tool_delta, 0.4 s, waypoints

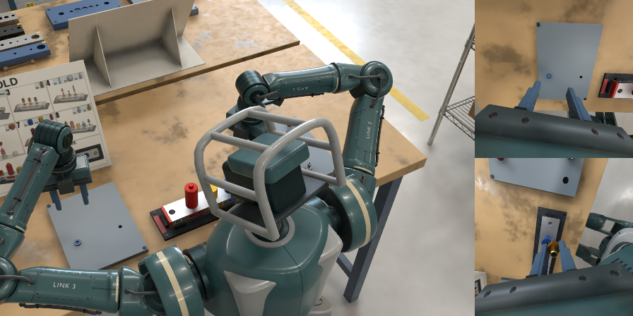R 58 971 963, 1 100 0, 80 0 -61, 21. L -352 993 815, 0 100 1, 95 0 30, 50. Base. Camera 1138, 2 72 70, 100 -3 0

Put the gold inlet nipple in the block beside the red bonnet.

R427462475500499439479 L500500500500500500500 B500500500
